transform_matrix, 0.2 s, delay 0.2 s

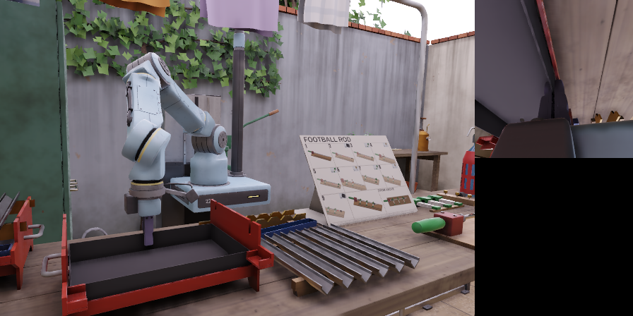R 558 -342 59, 0 0 -100, -100 -2 0, 2. Camera 1198 -473 295, -88 46 -10, 46 89 2
matrix: 0.015 -1.000 0.002 0.558 -1.000 -0.015 0.000 -0.342 0.000 -0.002 -1.000 0.059; gripper: 0.002

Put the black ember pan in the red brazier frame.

matrix: 0.015 -1.000 0.003 0.558 -1.000 -0.015 0.000 -0.341 0.000 -0.003 -1.000 0.060; gripper: 0.013
